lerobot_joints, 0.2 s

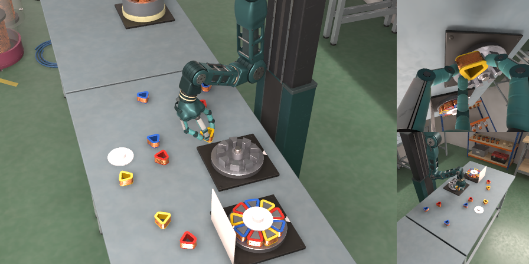R joints -12 -14 130 -5 -100 -138, 265 87 93, -31 31 -90, -81 41 42, 36, tips 0 -14 153, 43 25 154, -13 7 153. Torso joints 812. Base. Camera 888 1298 1296, -33 -67 -66, -90 44 0
{"j1.pos": -12.4, "j2.pos": -13.5, "j3.pos": 129.7, "j4.pos": -5.0, "j5.pos": -100.5, "j6.pos": -137.8, "grip.pos": 24, "thumb_x.pos": 0.0, "thumb_y.pos": -14.3, "thumb_z.pos": 152.7, "index_x.pos": 43.3, "index_y.pos": 25.0, "index_z.pos": 153.8, "middle_x.pos": -12.6, "middle_y.pos": 7.3, "middle_z.pos": 152.8, "t1.pos": 811.7, "forward.pos": 0.0, "left.pos": 0.0, "turn_left.pos": 0.0}

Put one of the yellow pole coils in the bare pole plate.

{"j1.pos": -24.8, "j2.pos": -12.1, "j3.pos": 129.6, "j4.pos": -3.6, "j5.pos": -101.7, "j6.pos": -139.8, "grip.pos": 14, "thumb_x.pos": 0.0, "thumb_y.pos": -10.7, "thumb_z.pos": 151.2, "index_x.pos": 28.9, "index_y.pos": 16.6, "index_z.pos": 152.2, "middle_x.pos": -9.0, "middle_y.pos": 5.5, "middle_z.pos": 151.1, "t1.pos": 811.7, "forward.pos": 0.0, "left.pos": 0.0, "turn_left.pos": 0.0}
